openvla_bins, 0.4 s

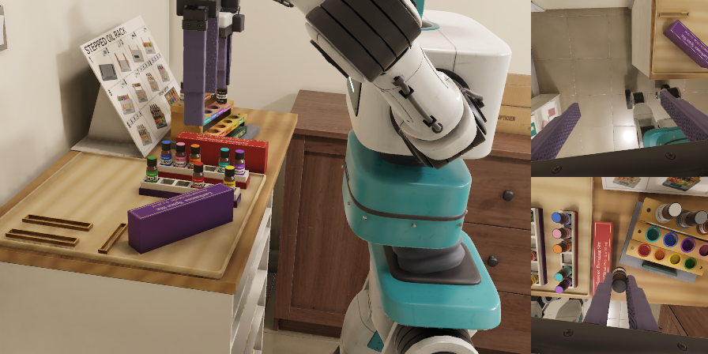R -102 -226 1545, -5 92 40, 24 -37 90, 21. L -85 -104 863, -6 91 41, 4 -41 91, 128. Base. Camera 631, 6 -91 -41

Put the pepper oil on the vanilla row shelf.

121 83 188 127 135 132 17 128 128 128 128 128 128 255 128 128 128
